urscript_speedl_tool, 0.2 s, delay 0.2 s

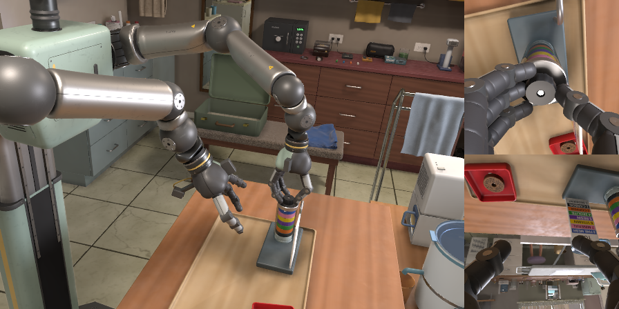R 43 534 775, 57 82 -1, 1 0 100, 62, tips 0 -41 145, 23 103 129, 0 39 147, -23 102 129. L 191 594 964, 0 100 -1, 86 -1 -51, 26, tips 0 22 145, 23 -15 145, 0 -22 147, -23 -15 145. Base. Camera 760, 3 44 90, 100 -6 0

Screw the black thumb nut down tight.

speedl(in_tool([0.000, 0.000, 0.000, 0.00, 0.00, 0.00]), a=5) # right
rq_move(128) # right
set_thumb([0.000, 0.000, 0.000]) # right
set_index([0.000, 0.000, 0.000]) # right
set_middle([0.000, 0.000, 0.000]) # right
set_ring([0.000, 0.000, 0.000]) # right
speedl(in_tool([0.001, 0.002, 0.002, 0.00, 0.02, 1.87]), a=5) # left
rq_move(233) # left
set_thumb([0.000, -0.005, 0.000]) # left
set_index([0.000, 0.000, 0.000]) # left
set_middle([0.000, 0.000, 0.000]) # left
set_ring([0.000, 0.000, 0.000]) # left
set_base([0.000, 0.000, 0.00])
